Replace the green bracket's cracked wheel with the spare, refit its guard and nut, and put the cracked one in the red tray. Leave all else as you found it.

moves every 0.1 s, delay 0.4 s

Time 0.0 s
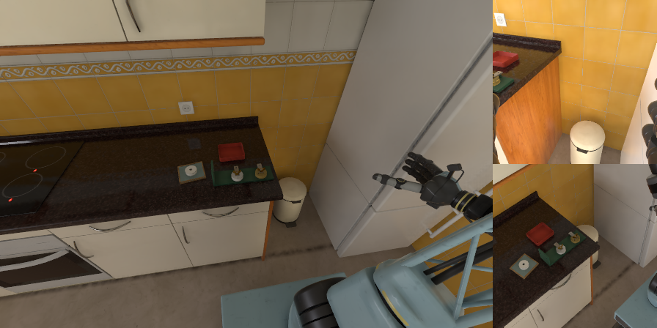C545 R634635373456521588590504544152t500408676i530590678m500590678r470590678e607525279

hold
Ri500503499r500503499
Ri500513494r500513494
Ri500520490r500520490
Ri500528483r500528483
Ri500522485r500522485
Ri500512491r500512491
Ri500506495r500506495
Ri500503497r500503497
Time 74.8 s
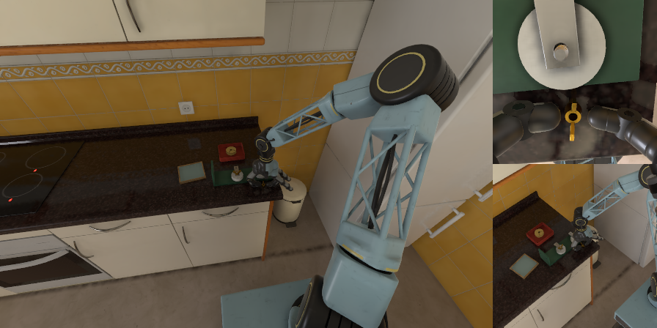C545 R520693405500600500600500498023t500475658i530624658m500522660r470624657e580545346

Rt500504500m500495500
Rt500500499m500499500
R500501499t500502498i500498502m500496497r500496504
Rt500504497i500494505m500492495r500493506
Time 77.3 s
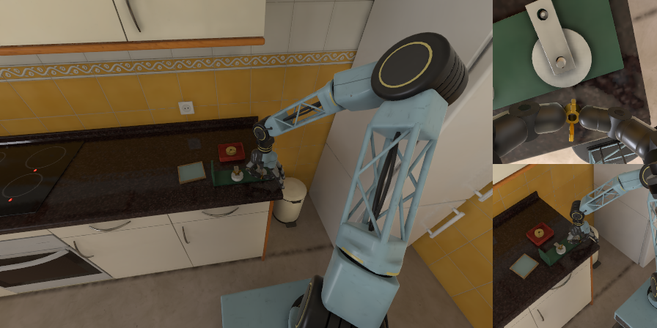C545 R517682410500600500595500469011t500480657i530595676m500514659r470599675e575539341

R497497505501510500500
hold
R500500501
hold
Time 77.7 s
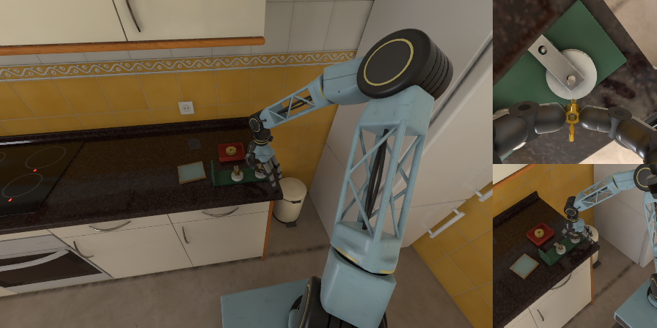C545 R514678416500600500577500436011t500480657i530595676m500514659r470599675e569538343

hold
R506502504499500500500
R511503509499501500500
R512506510
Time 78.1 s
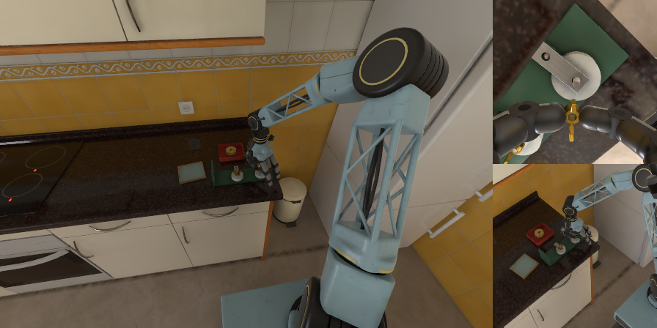C545 R513677418500600501571500430011t500480657i530595676m500514659r470599675e567537343

R508506507
R504504504
hold
hold
hold
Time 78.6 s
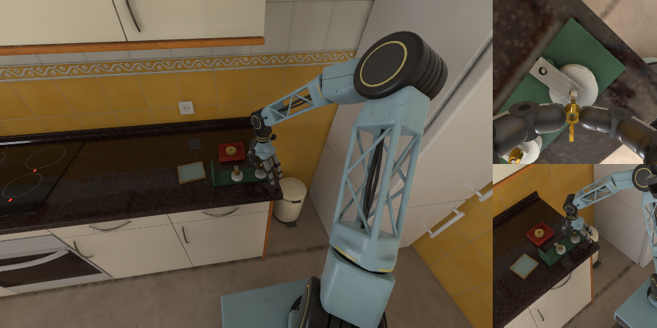C545 R516679420500600499570500429011t500480657i530595676m500514659r470599675e569539344

R500501499
R501503499
R500504500
R500505500
R500505500
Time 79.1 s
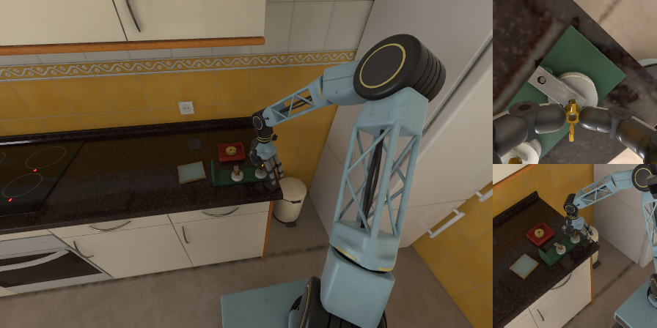C545 R517680421500600500570500429011t500480657i530595676m500514659r470599675e570540345

R500505499
R500504500
R500503500
R500503500
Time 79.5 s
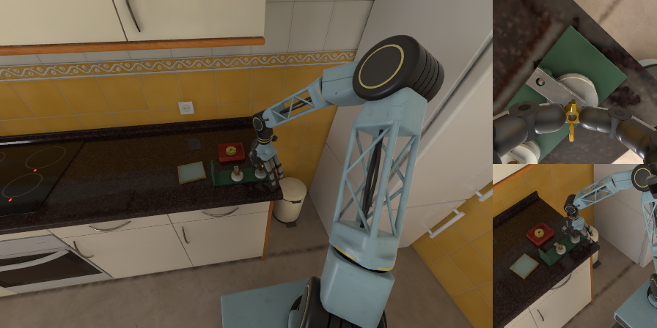C545 R518681421500600500570500429011t500480657i530595676m500514659r470599675e569541346

R500505500
R500500500
hold
hold
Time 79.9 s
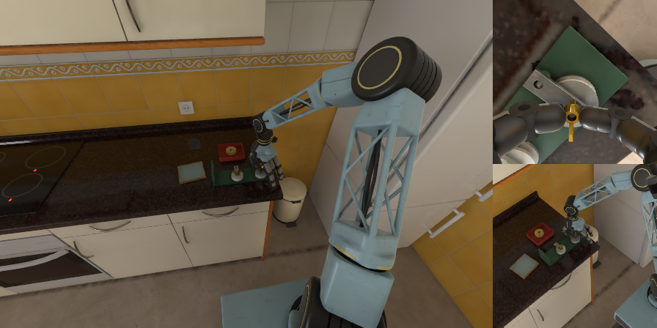C545 R518683421500600500570500429011t500480657i530595676m500514659r470599675e569541347

hold
hold
hold
R500499500500507500500
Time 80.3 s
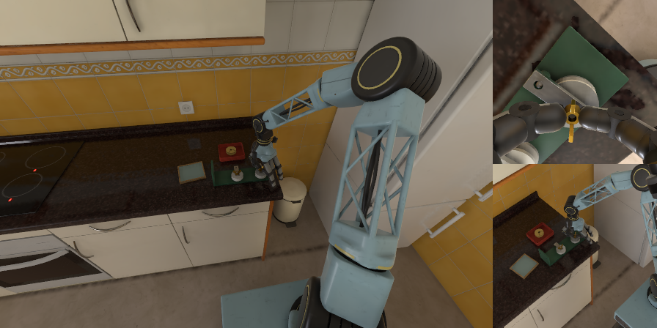C545 R518683421500600500570500429010t500480657i530595676m500513659r470599675e570541347

R500499500500515500500
R500499499500518500500
R500499500500517500500t500504499m500493497r500499500
R500499500500510500500t500501500m500498499
Rt500499500m500501500r500501500
Rr500501500
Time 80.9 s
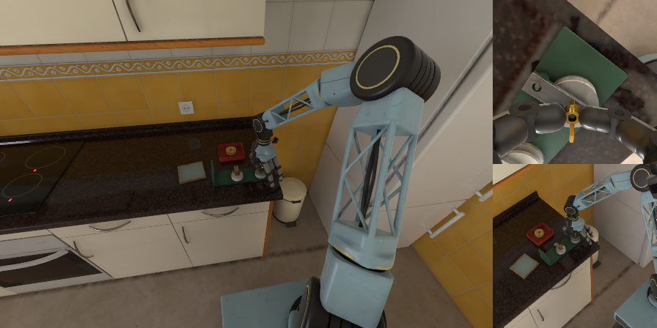C545 R518683421500600499563499422010t500480657i530595676m500513659r470599675e568541347

R500500500500500500500t500499500
Rt500499500m500501500
Rt500497500m500503500
Rt500494500i500510495m500508499r500508495
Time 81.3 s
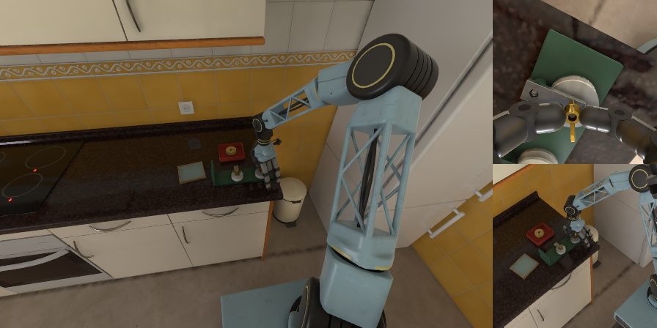C545 R518683421500600499550499413013t500479657i530595676m500515660r470600675e566540346

Rt500495500i500517491m500507500r500514491
Rt500498500i500518489r500515491
Ri500514491r500515490
R500497500t500498501i500510493m500504501r500512490
R500494499t500494501i500510492m500507501r500508493
R501491498t500491501i500507494m500510500
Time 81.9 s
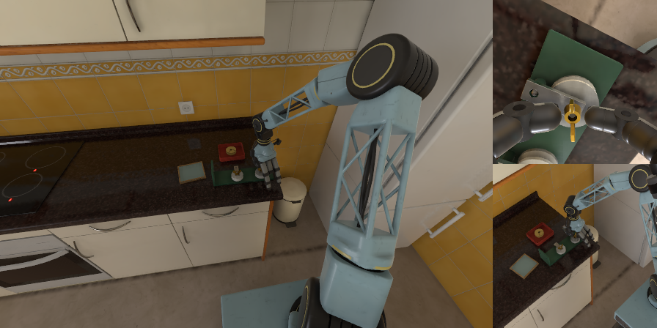C545 R517683421500600499550499413024t500474657i530604672m500521659r470606671e566540346

R502490497t500489504m500511503
R502490496500501500500t500488509m500512508r500505496
R502491495t500489513m500511513
R502493494t500488515i500501499m500507513r500504496
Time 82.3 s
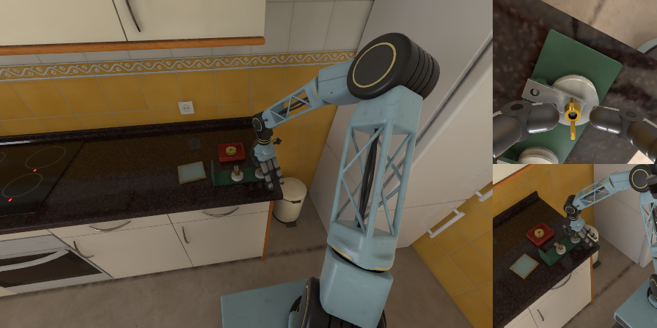C545 R517681421500600499550499413030t500472658i530620661m500525660r470619662e566539345

R503496494t500492510m500506510
R503498495
R503499495m500502502
R502500494500501500500i500502498
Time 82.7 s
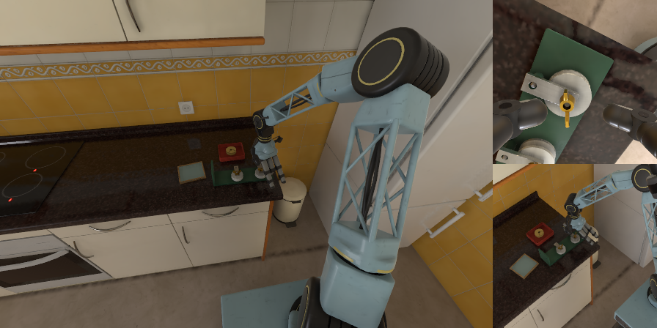C545 R518677420500600500549500413058t500459666i530624658m500540668r470623659e567537342

R503500495
R506500498
R509500501
R511500501
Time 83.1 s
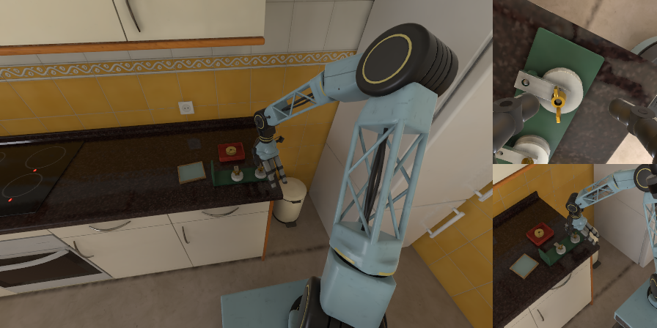C545 R519676417500600500549500413073t500450677i530623658m500546678r470624657e567535340

R511500499
R511500496
R511500494
R510500491
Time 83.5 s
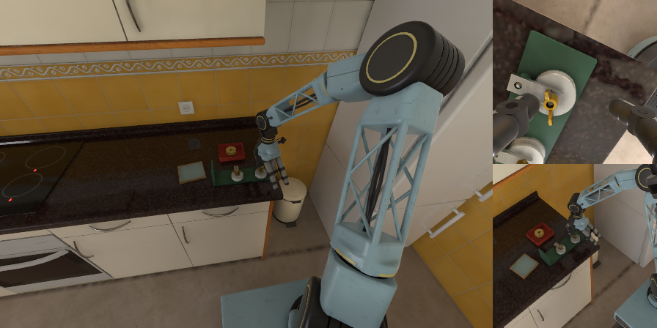C545 R522676416500600500548500412072t500451676i530623659m500546678r470625657e568534339

R508500488t500503500
R504501485500500500500
R501500484t500504500
R495500484t500505500
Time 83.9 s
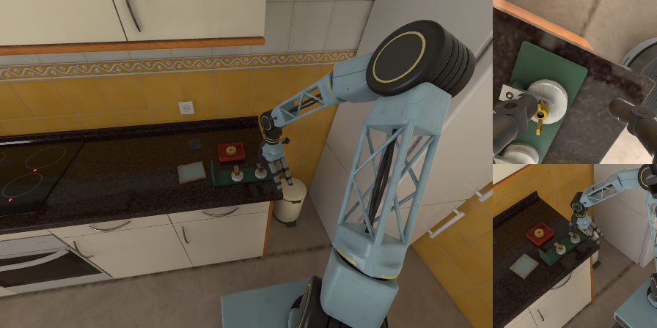C545 R526676415500600500548500413074t500449676i530623659m500546678r470625657e570533337

R490500486t500505500
R486500490
R484500494t500503500
R483500500t500501500
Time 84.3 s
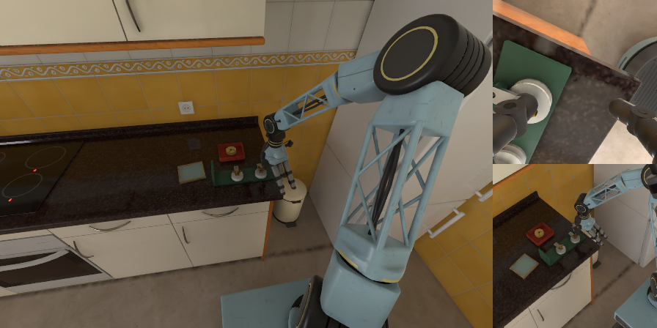C545 R528676410500600500548500412074t500449676i530623659m500546678r470625657e571531333

R484500505
R487500509t500498500
R490500512t500497500
R494501515t500496500
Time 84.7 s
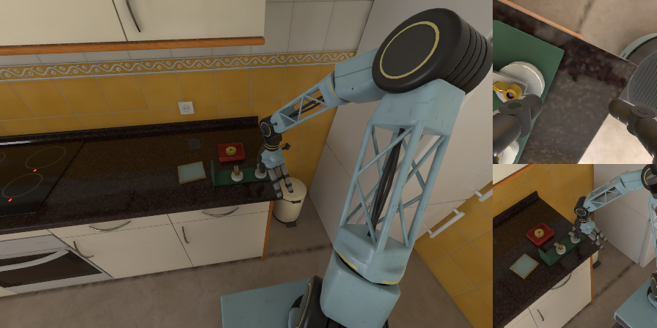C545 R523676405500600500548500412069t500454676i530623659m500546678r470625657e568529332

R499501517t500495500
R505500515t500494500
R509500513e502503504
R513500510t500495500
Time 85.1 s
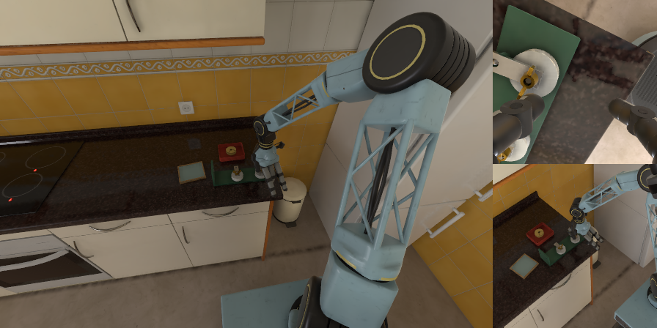C545 R518676409500600500548500412068t500456676i530623659m500546678r470625657e566531336

R515500507
R517500501
R516500496
R513500491t500501500
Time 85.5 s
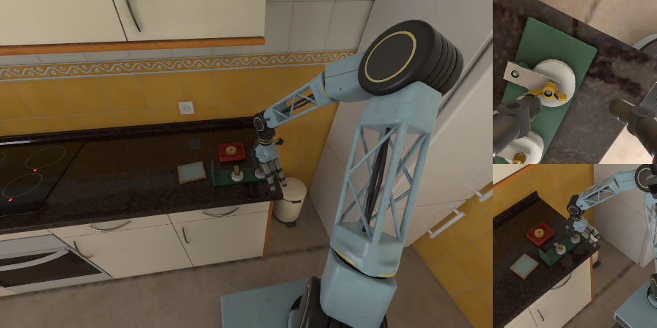C545 R519677415500600500549500413071t500452676i530623659m500546678r470625657e567534339

R511500488t500503500
R507500485t500504500
R502500484t500505500
R496500484t500506500
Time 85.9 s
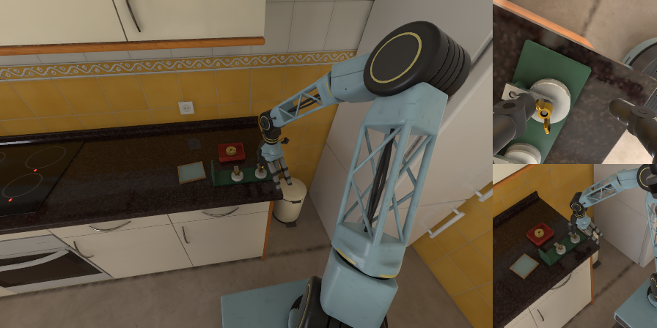C545 R525677416500600500549500413076t500447676i530623659m500546678r470625657e570534338

R492500485t500506500
R487500488t500506500
R484500492
R483500498
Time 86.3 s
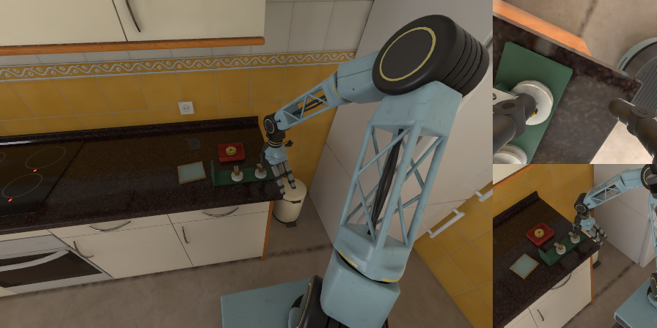C545 R528677410500600500548500412076t500447676i530623659m500546678r470625657e571531334

R483500503
R485500507t500499500
R488500511t500497500
R493501514t500496500
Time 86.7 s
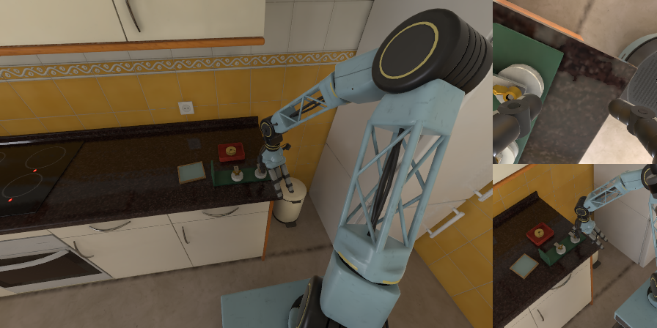C545 R524677406500600500548500412069t500454676i530623659m500546678r470625657e568529332

R498501516t500495500
R503500516t500495500
R506500514t500495500
R505500509t500495501
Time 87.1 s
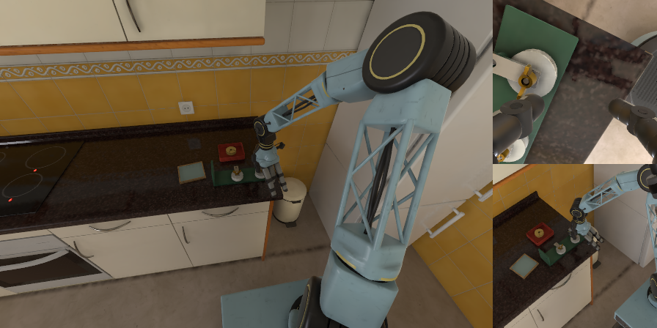C545 R518677408500600500548500412067t500456676i530623659m500546678r470625657e566531335

hold
hold
hold
R507500502
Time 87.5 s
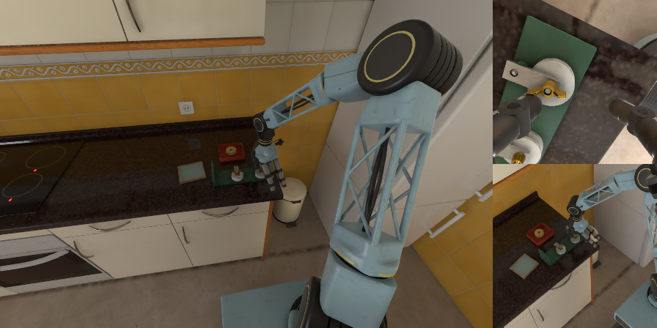C545 R518677414500600500549500413070t500453675i530623659m500546678r470625657e567534339

R513500504
R517500503t500501499
R516500499
R514500493t500502499
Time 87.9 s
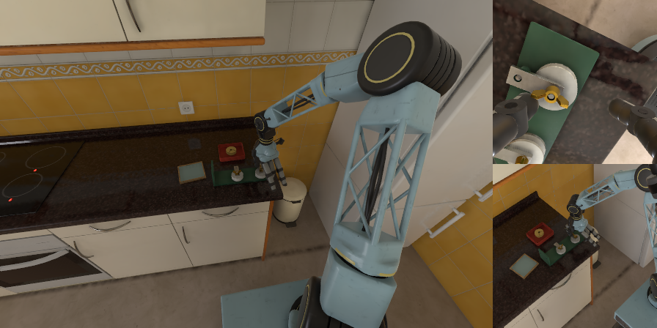C545 R519677415500600500548500413074t500449676i530623659m500546678r470625657e567534339

R512500489t500503500
R509500486t500504500
R504501484t500505500
R498500484
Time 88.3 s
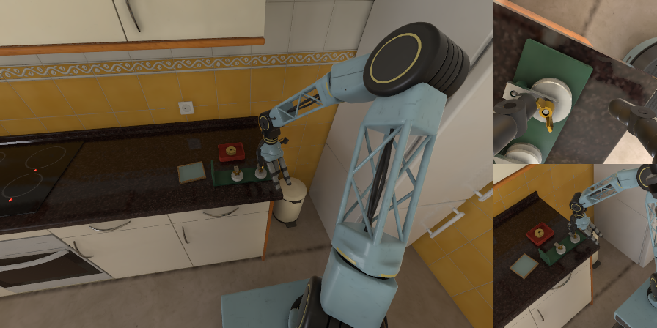C545 R524677416500600500549500413075t500448676i530623659m500546678r470625657e570534338

R493500484t500506500
R489500487
R486500491e490496498
R483500497
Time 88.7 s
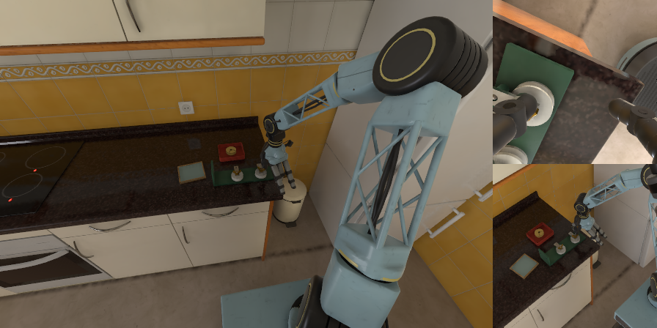C545 R528677411500600500548500412075t500448676i530623659m500546678r470625657e571532334

R483500501
R485500505t500499500
R488500510t500498500
R491500513t500497500
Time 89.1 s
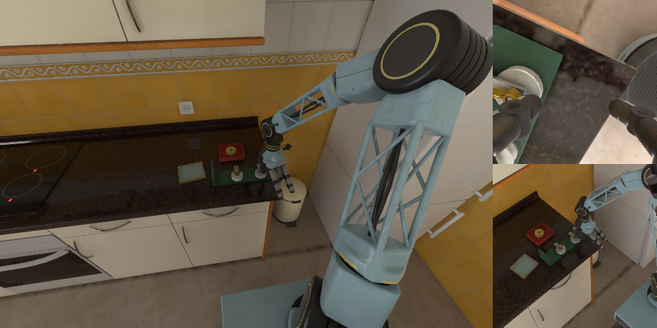C545 R524677406500600500548500412069t500454676i530623659m500546678r470625657e568530332

R495501515t500496500
R501500516t500495500
R505500516t500494500
R510500513
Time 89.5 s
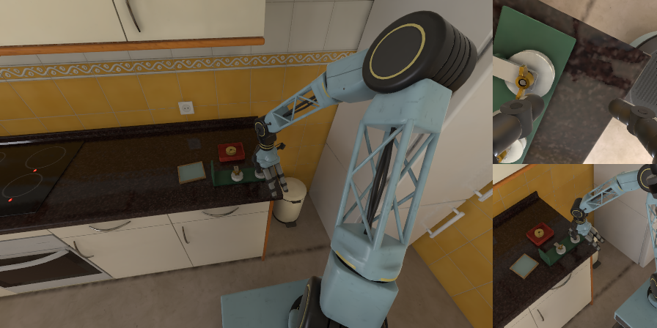C545 R518677408500600500548500412068t500456676i530623659m500546678r470625657e565531335

R513501509t500495500
R516500505
R517500500
R516500495
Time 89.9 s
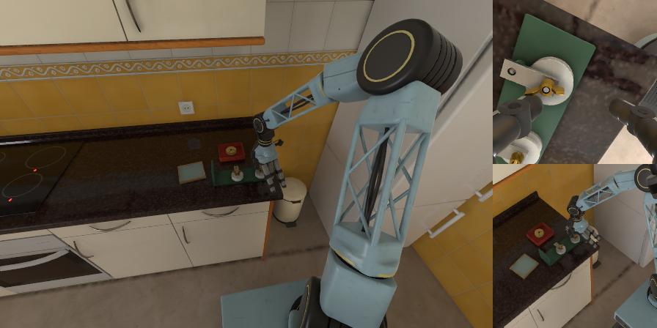C545 R518677414500600500548500413070t500453676i530623659m500546678r470625657e566534339

R513500491t500501500
R509500487t500503500
R505500484t500504501
R501500484t500505501
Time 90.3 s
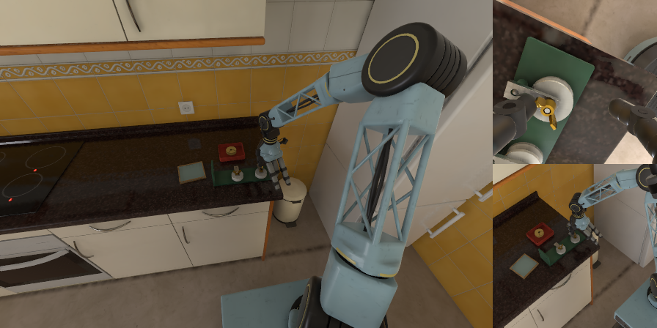C545 R524677416500600500549500413075t500448676i530623659m500546678r470625657e570535339

R496500484t500506500
R491500486t500507500
R486500489
R483500494t500504500
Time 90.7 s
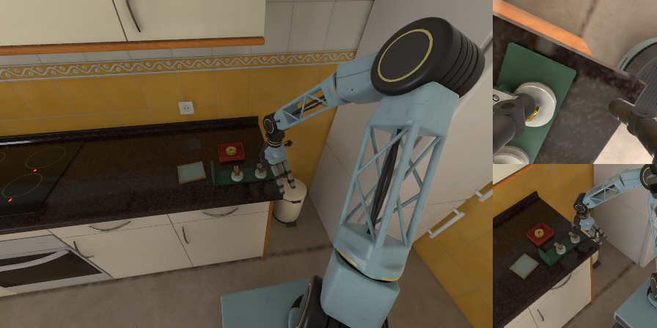C545 R528677411500600500548500412077t500446676i530623659m500546678r470625657e571532335

R483500498
R484500504
R486500508t500498500
R489501513t500497500
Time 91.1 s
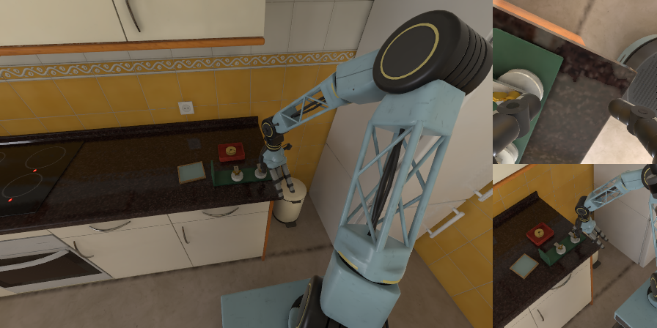C545 R525677406500600500548500412070t500453676i530623659m500546678r470625657e569530332

R493501514t500496500
R499500516t500495500
R504500516t500494500
R508500514
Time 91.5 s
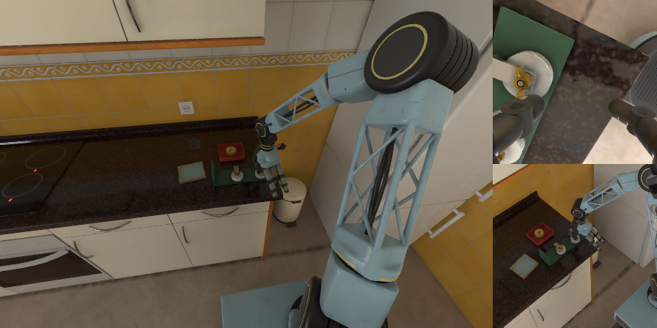C545 R519677407500600500548500412067t500456676i530623659m500546678r470625657e566531335

R512501511t500495500
R514500507t500496500
R513500503
R510500500
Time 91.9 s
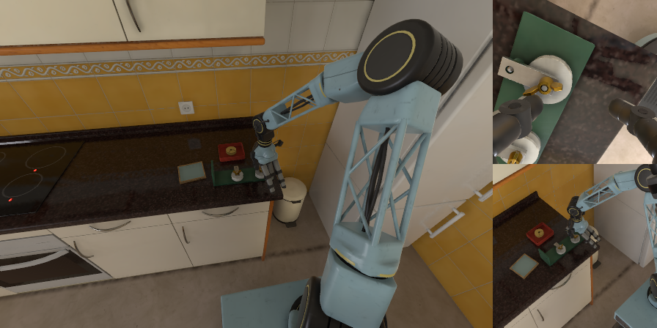C545 R518677413500600500549500413070t500454676i530623659m500546678r470625657e567534339

R506500499i500502498m500499500
R501500501t500504500i500501499m500494500r500498502e496498499
R495499503t500508500i500497503m500489499r500493506
R490499506t500511499i500493506m500486498r500493506
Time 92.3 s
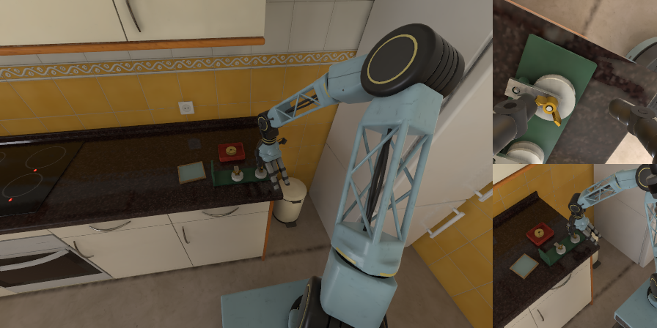C545 R523678416500600500549500413075t500448676i530623659m500546678r470625657e569535339

R488500507t500510499i500491507m500489497r500492506
R489502508t500508499i500491507m500492496r500492506
R489503507t500497498i500508493m500512499r500507494
R491505505t500498493m500510495
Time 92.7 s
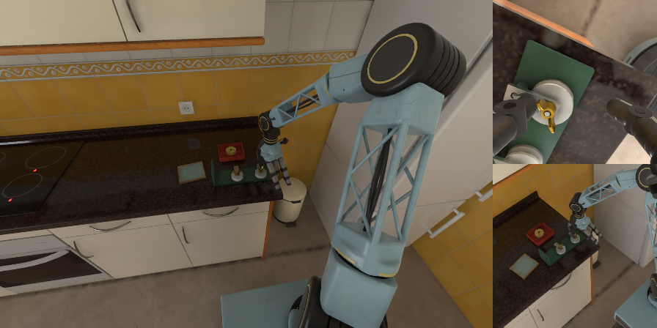C545 R523678417500600500548500413068t500450676i530622660m500541678r470623659e569535339

R494506504t500501488m500505490
R497508502t500507485m500495486
R499509501t500509488m500492490
R500508500t500507493m500491495
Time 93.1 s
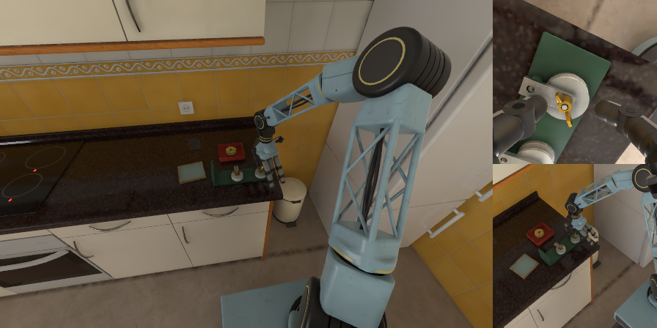C545 R519678420500600500548500413050t500459675i530615666m500532674r470615664e566537343

R500507500t500504497m500492498
Rt500503500
Rt500503501
Rt500494505
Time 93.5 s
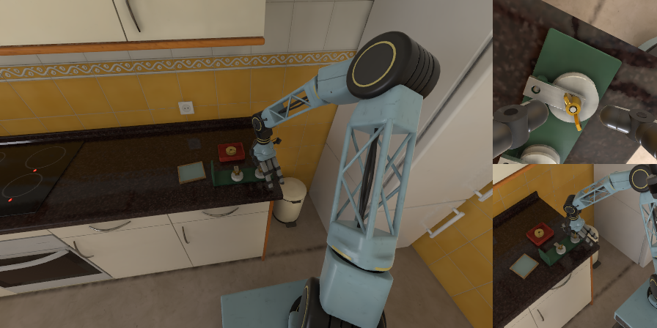C545 R517682421500600500548500412047t500464661i530624657m500533662r470624657e566539345

Rt500501500i500498502m500494498r500498502
Rt500502500i500500499m500499501r500501500
Rt500504498i500500499m500499500
Rt500507498i500498502m500495498r500496504
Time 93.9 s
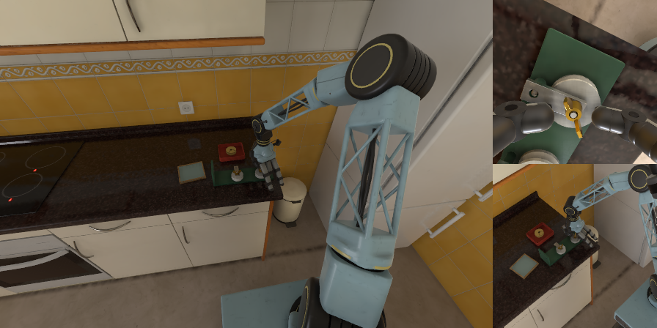C545 R517683421500600500548500412034t500469657i530625657m500526660r470624657e566540346

Rt500503500i500503497m500497500r500499500
Rt500505500m500496501r500502498
Rt500504501m500497502
Rm500496501
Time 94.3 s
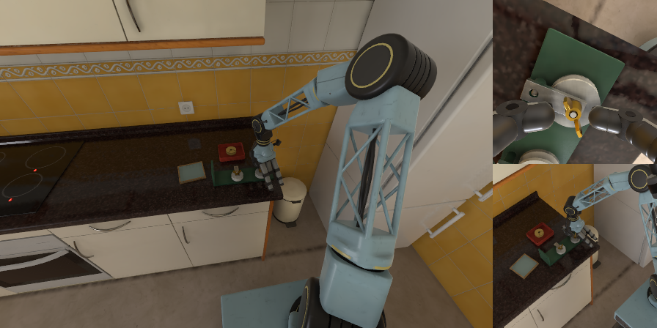C545 R517683421500600500548500412031t500469658i530622660m500524660r470625657e566540346

Rt500504500m500495500
Rt500505500m500495500
Rm500495500
Rt500505500m500499500
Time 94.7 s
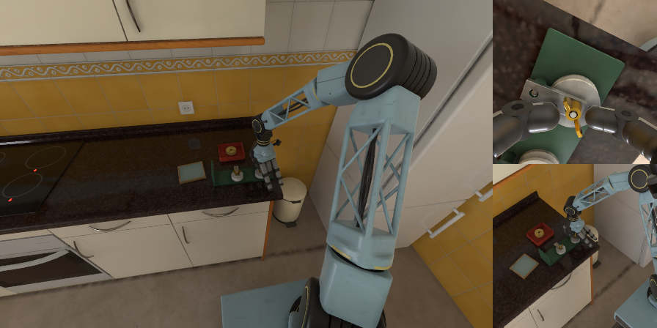C545 R517683421500600500548500412022t500474658i530621661m500519660r470621660e566540346

Rt500505500
Rt500501499m500497499
Rt500504497i500502498m500490495r500500499
Rt500508494i500498502m500483490r500496503
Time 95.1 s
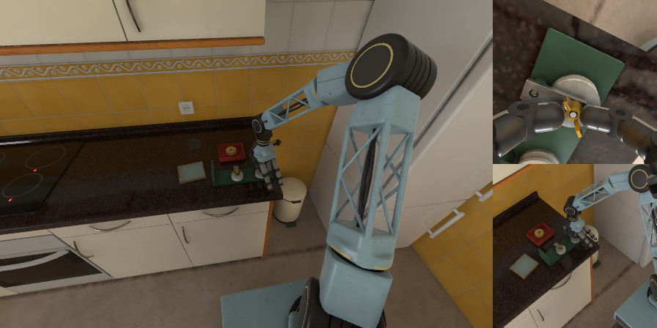C545 R517683421500600500548500412013t500479658i530621661m500514660r470622659e566540346

Rt500510493i500494504m500480488r500493506
R500500501500501500500i500493505r500493505
R500500501500507500500t500511494i500493505m500480488r500495504
R500500501500512500500i500492505r500496503
R500500501501511500500i500492505r500494504
